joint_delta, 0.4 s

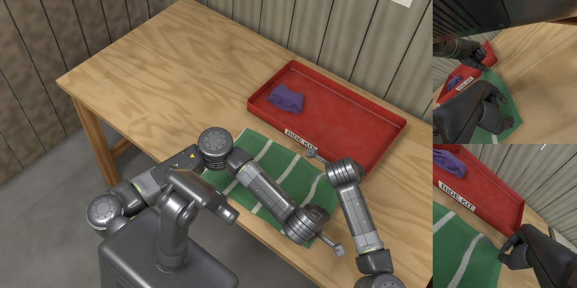R joints 94 35 -67 94 53 -86 53, 635 -160 869, 0 0 -100, 100 -2 0, 0, tips 15 38 125, 16 54 126, 6 45 63, -10 43 56, -22 42 51. L joints 110 -13 -91 89 61 -95 101, 453 -185 845, 0 0 -100, -100 0 0, 19, tips 15 -23 125, 15 -70 126, 7 -44 74, -10 -40 66, -21 -39 59. Torso joints 145. Base. Camera -126 -295 1968, 46 38 -80, 64 -77 0

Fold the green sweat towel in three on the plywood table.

Rt503531485i506471485m500499500r500500500l500500500 L471497473501473518511500t500500500i500500500m500501499r500500500l499500500 B500500500
